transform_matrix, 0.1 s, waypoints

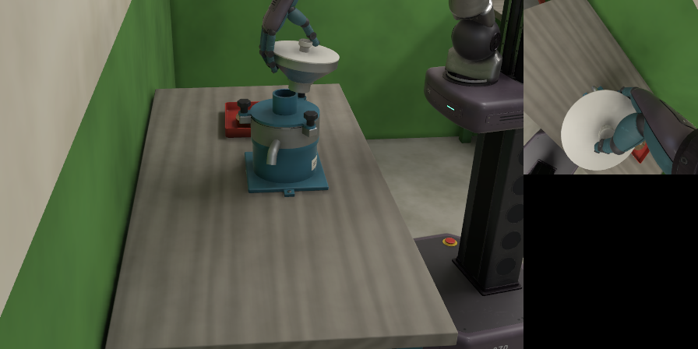R 568 115 325, -48 -3 -87, 87 7 -48, 89, tips 16 2 125, 21 110 120, 4 102 125, -12 102 122, -29 105 101. Base. Camera 996 1455 784, -22 -85 -48, -97 25 0
matrix: -0.077 0.872 -0.483 0.568 0.997 0.071 -0.030 0.115 0.008 -0.484 -0.875 0.325; gripper: 0.089; thumb: 0.016 0.002 0.125; index: 0.021 0.110 0.120; middle: 0.004 0.102 0.125; ring: -0.012 0.102 0.122; little: -0.029 0.105 0.101
base: 0.000 0.000 0.000

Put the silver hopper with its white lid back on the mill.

matrix: -0.056 0.853 -0.519 0.577 0.998 0.051 -0.023 0.064 0.007 -0.520 -0.854 0.323; gripper: 0.073; thumb: 0.016 0.036 0.123; index: 0.020 0.100 0.123; middle: 0.005 0.082 0.125; ring: -0.012 0.099 0.122; little: -0.029 0.104 0.102
